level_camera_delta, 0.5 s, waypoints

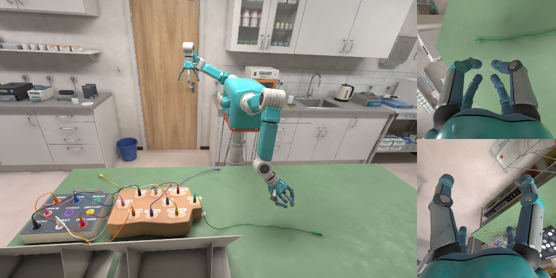R -134 282 1469, 1 100 0, 9 0 -100, 126, tips 0 -73 123, 72 0 123, 0 72 123, -72 0 123. L 393 645 639, 64 74 -23, -74 50 -45, 27, tips 0 20 124, 20 0 124, 0 -20 123, -20 0 123. Base. Camera 1625, 2 47 88, 100 -5 0

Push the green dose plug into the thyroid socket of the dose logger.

R500500501500500501500t500500500m500500500 L620500465495473490499t500500500i500500500m500500500r500500500 B499500500
